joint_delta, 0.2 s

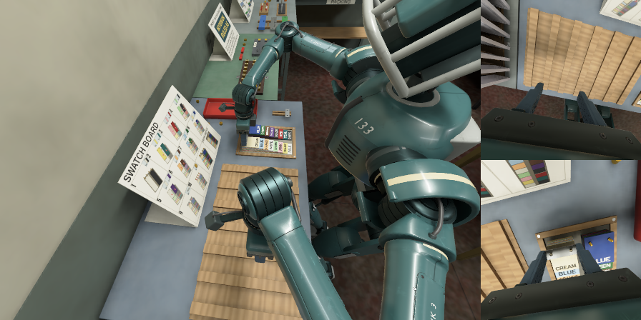R joints 97 44 -109 111 -90 75 -114, 423 -176 859, 1 0 -100, 0 -100 0, 57. L joints 94 72 -69 126 -73 110 57, 329 290 1031, -1 0 -100, -1 -100 0, 66. Torso joints 343. Base. Camera 331 442 1515, 12 -60 -79, -99 -12 -5

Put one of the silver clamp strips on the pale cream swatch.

R494500497501494495503489 B500500500
